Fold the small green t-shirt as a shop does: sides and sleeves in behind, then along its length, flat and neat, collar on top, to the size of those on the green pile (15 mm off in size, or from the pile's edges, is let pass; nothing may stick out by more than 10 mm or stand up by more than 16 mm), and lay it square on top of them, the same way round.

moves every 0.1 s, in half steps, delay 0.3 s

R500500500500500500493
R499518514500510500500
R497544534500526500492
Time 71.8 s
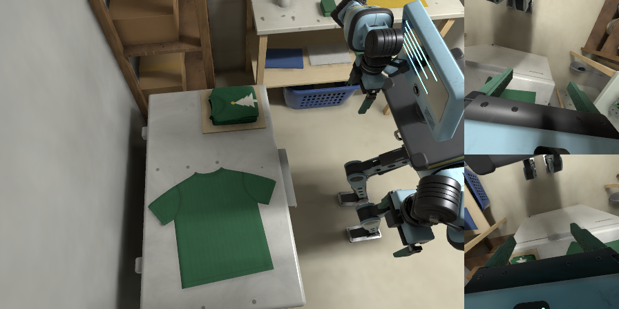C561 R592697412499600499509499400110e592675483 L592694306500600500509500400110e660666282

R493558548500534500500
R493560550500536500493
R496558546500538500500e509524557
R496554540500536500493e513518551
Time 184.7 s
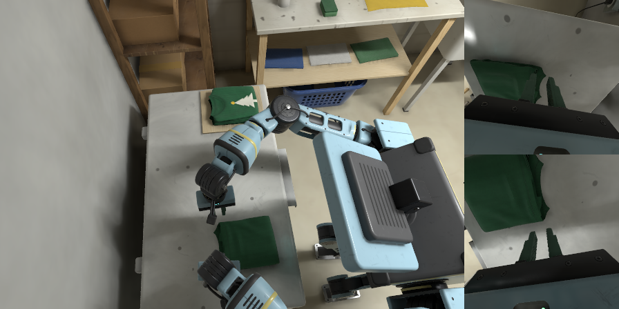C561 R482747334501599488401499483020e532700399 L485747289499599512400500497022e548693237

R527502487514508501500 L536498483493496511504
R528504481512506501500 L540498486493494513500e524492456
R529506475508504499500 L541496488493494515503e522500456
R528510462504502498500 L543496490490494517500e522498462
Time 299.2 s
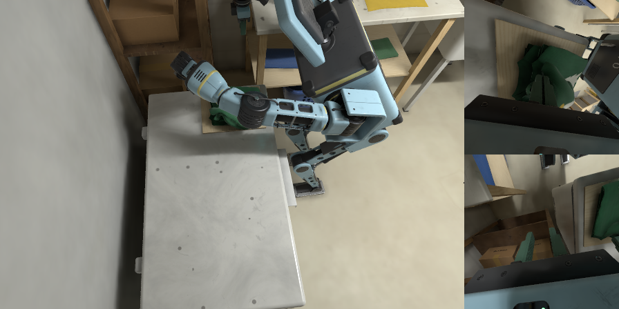C561 R503725523500600500510500400031e527695593 L477751460549587505587451508002e511709410

L506472497499500510500
L506478497499500508500
L502488498
hold
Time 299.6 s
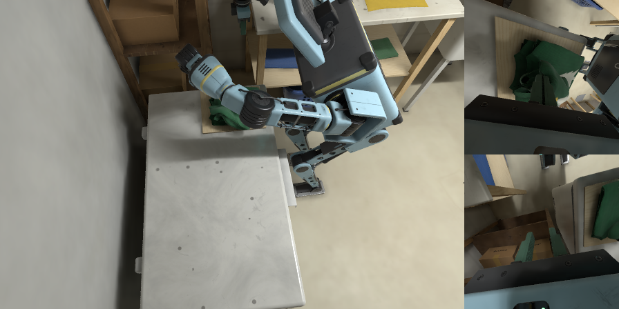C561 R503725523500600500510500400031e527695593 L479744459541591504591459509002e513701405

hold
hold
L504482494500506506500
L509466489499510512500
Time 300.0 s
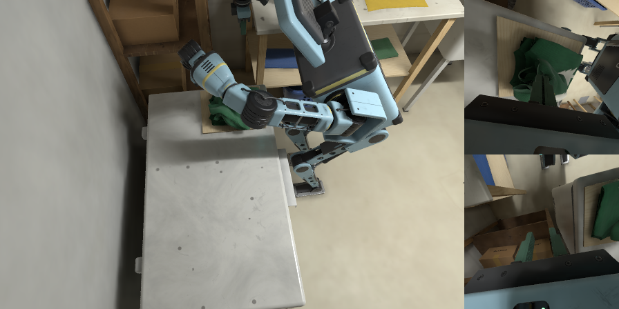C561 R503725523500600500510500400031e527695593 L479741458538593504592462509002e514699403

L513458487501512512500
L513460487501514512500
L511460489501514512500
L509458489501514514500
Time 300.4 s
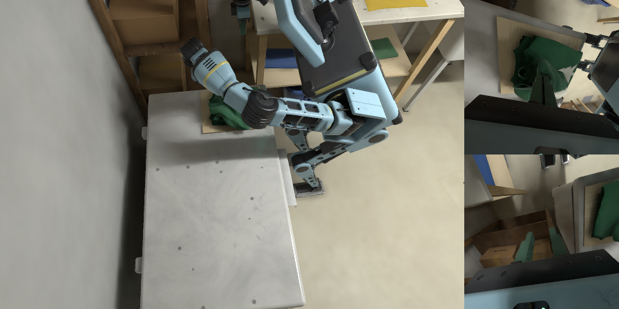C561 R503725523500600500510500400031e527695593 L480737457534594502594466506002e516696401

L511456487501514514500e520466482
L511454485501516514500
L509454487501516514500
L509456487501516516500
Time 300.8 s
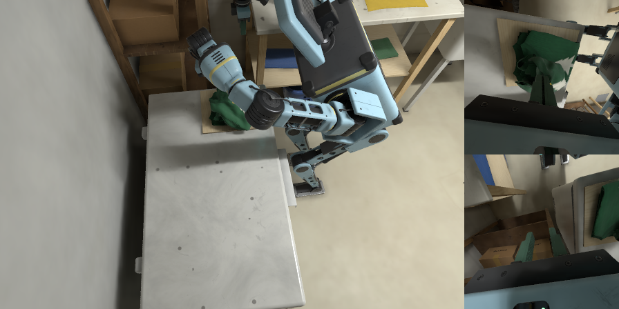C561 R503725523500600500510500400031e527695593 L483728454524597500597476495002e519690397

L509456487501516516500
L509454489503518516500
L509456489505518514500
L509458489509520515500
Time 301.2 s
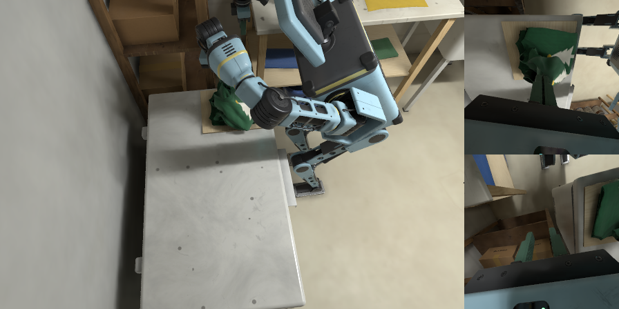C561 R503725523500600500510500400031e527695593 L485718451513599499598487483002e523684393

L509460491509520515500e522484472
L509460493511520515500
L511462493511522515500
L509462493511522515500
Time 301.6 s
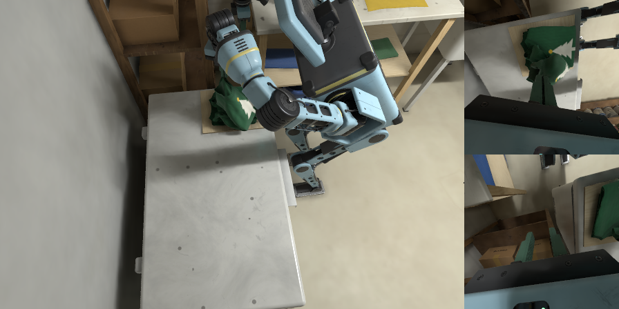C561 R503725523500600500510500400031e527695593 L487707448499600503594502467002e529679386

L509462491511522515500
L509462491511522515500
L509462493511520517500
L508462495511520517500
